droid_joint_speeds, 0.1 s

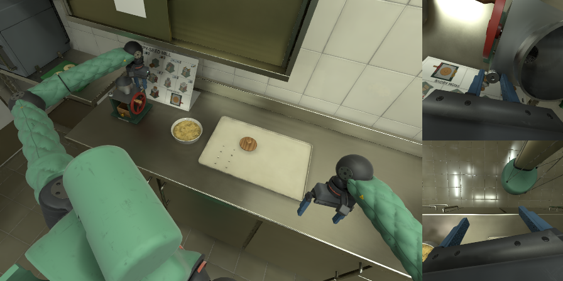R joints 105 79 -92 133 -65 107 -145, 469 -387 269, -29 0 -96, -36 92 11, 110. L joints 72 73 -67 94 -95 96 -148, 744 621 161, 0 0 -100, -23 97 0, 35. Torso joints 668. Base. Camera 35 -197 999, 55 28 -79, 51 -86 5

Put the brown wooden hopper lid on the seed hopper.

[0.00, 0.00, 0.00, 0.00, 0.00, 0.00, 0.00, 0.00, 0.05, -0.04, 0.02, -0.01, 0.01, 0.07, 0.02, 0.68, 0.000, 0.000, 0.000, 0.00]
